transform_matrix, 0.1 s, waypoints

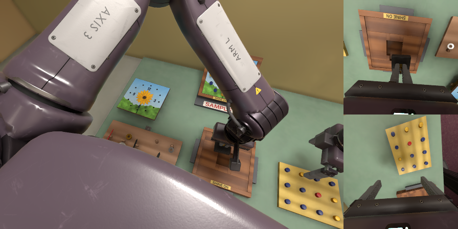R 450 -271 143, 0 0 -100, -100 0 0, 110. L 381 -25 105, 15 3 -99, -20 98 0, 8. Base. Head 29 60. Camera 114 31 654, 44 25 -86, 49 -87 0
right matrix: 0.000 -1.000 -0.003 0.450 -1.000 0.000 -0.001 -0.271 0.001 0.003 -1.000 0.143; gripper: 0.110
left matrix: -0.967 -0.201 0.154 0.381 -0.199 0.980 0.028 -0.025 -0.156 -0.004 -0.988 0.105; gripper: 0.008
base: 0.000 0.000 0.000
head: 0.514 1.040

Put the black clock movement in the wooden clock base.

right matrix: 0.000 -1.000 -0.003 0.450 -1.000 0.000 -0.002 -0.271 0.002 0.003 -1.000 0.143
left matrix: -0.976 -0.158 0.151 0.372 -0.156 0.987 0.024 -0.044 -0.153 0.000 -0.988 0.096; gripper: 0.000
base: -0.001 -0.001 -0.001
